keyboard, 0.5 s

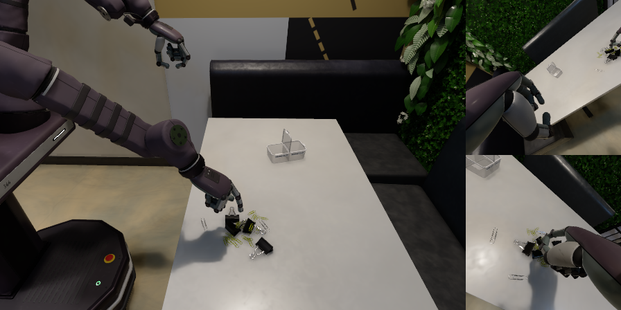R -60 560 545, -11 99 1, 99 11 -4, 0, tips 35 89 106, 29 117 140, 6 32 67, -9 29 61, -21 30 56. L -206 314 957, 0 100 0, -100 0 4, 8, tips 16 -25 121, 16 -60 123, 7 -35 80, -9 -32 70, -22 -32 63. Camera 634, -1 57 82, 100 1 0

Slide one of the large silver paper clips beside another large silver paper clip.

R> d48 f39 s2
